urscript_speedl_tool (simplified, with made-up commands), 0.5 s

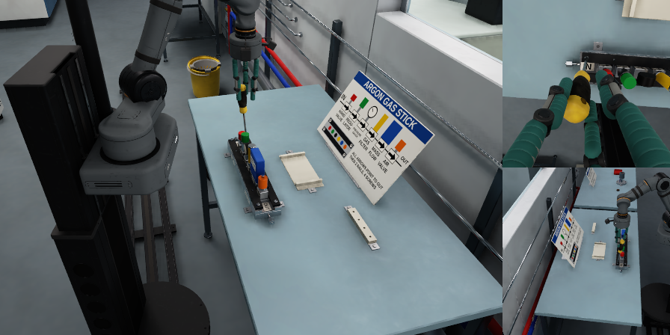R -19 628 1273, 0 100 1, 88 1 -48, 37. Base. Camera 846, 0 59 81, 100 0 0

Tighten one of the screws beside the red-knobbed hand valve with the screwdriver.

speedl(in_tool([-0.001, -0.001, -0.016, 0.00, 0.00, -0.68]), a=5)
rq_move(198)
set_base([0.000, 0.000, 0.000])
